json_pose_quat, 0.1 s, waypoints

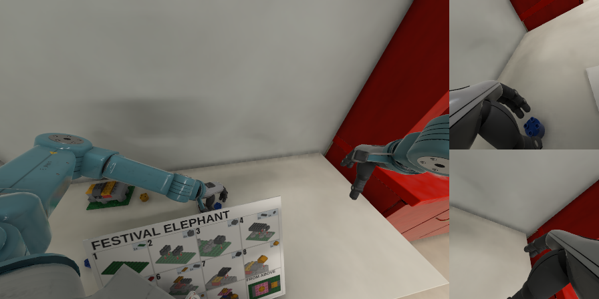R 526 -178 259, 0 0 -100, 100 0 0, 96, tips 15 -12 123, 21 106 124, 4 106 125. L 423 183 36, -3 -12 -99, -97 26 0, 44, tips 15 -18 124, 24 -76 125, 6 -76 125. Base. Camera 148 34 585, 70 30 -65, 40 -92 0
{"right": {"position": [0.526, -0.178, 0.259], "rotation": [0.000, -0.707, -0.707, 0.000], "gripper": 0.096, "thumb": [0.015, -0.012, 0.123], "index": [0.021, 0.106, 0.124], "middle": [0.004, 0.106, 0.125]}, "left": {"position": [0.423, 0.183, 0.036], "rotation": [0.049, 0.609, -0.791, 0.038], "gripper": 0.044, "thumb": [0.015, -0.018, 0.124], "index": [0.024, -0.076, 0.125], "middle": [0.006, -0.076, 0.125]}, "base": [0.000, 0.000, 0.000]}

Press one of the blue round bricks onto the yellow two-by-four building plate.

{"right": {"position": [0.525, -0.178, 0.260]}, "left": {"position": [0.423, 0.183, 0.022], "rotation": [0.048, 0.607, -0.793, 0.037], "gripper": 0.043, "index": [0.024, -0.077, 0.125]}}
